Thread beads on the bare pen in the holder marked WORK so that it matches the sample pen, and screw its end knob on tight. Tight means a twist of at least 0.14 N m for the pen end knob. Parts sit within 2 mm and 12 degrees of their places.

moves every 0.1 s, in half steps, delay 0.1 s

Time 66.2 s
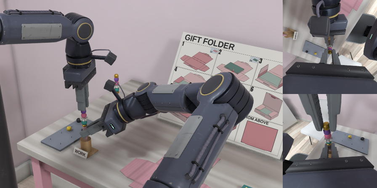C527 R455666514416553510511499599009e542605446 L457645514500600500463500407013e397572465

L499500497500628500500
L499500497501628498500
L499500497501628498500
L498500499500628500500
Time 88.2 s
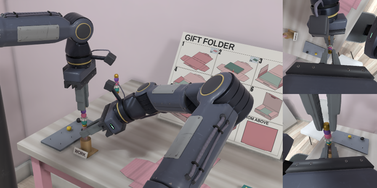C527 R455666514416553510512500599009e542605446 L457645514500600500460500408013e392576471

L498500499500628500500e486520524
L499500497502626501500
L501500498500628500500
L499498497500618500500
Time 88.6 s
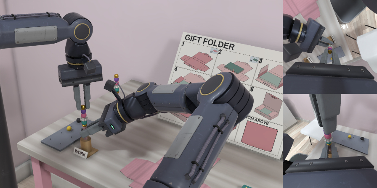C527 R455666514416553510512500599009e542605446 L457645514500600500403500474013e389580475

L500498500500578500500
L499498497501534498500
hold
L499500497500502500500
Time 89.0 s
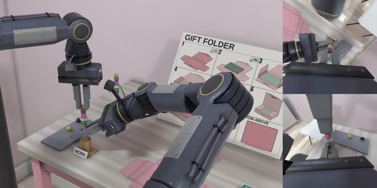C527 R455666514416553510512500599009e542605446 L457645514500600500402500520012e388582477

R500502496500498500525 L501500498500502500518
hold
hold
L499498497500500500500
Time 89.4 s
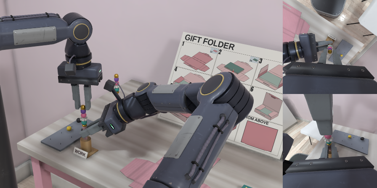C527 R455666514416553510511499599009e542605446 L457646514500600500402500520026e388582477

R499502497 L499498497
hold
R501498498 L501498498
R510498498 L501488498
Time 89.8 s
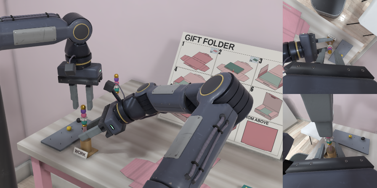C527 R455667514416553509511500599034e542605446 L457645514500600500402500520030e388582477

R522496495 L499474497
R538494495 L499454497
R553488493 L501438498
R572476491 L501422498
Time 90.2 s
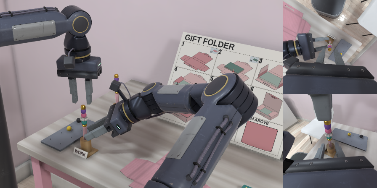C527 R460666513416553509511500599034e544605445 L457639514500600500402500520030e388581476

R580464491 L501414498
R572460491 L499420497
R557460493 L499436497
R538468495 L499456497
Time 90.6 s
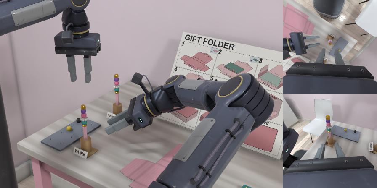C527 R475659512416553510511499599034e549602437 L457623514501600500402501520030e390579474

R525478495 L499472497
R511488496 L498486499
hold
hold
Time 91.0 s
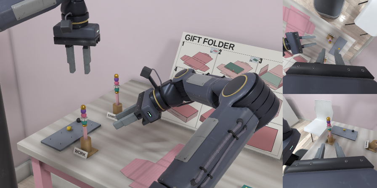C527 R480656511416553509511500599034e551600434 L457618514500600500402500520030e392578474

hold
hold
hold
R499498497
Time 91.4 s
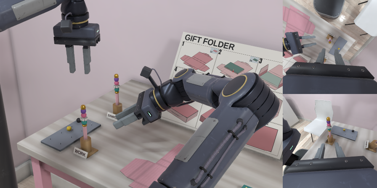C527 R480656511416553509511500599034e551600434 L457618514500600500402500520030e392578474

hold
hold
hold
hold
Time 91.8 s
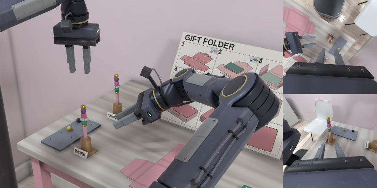C527 R480655511416553509511500599034e551600434 L457618514500600500402500520030e392578474

done
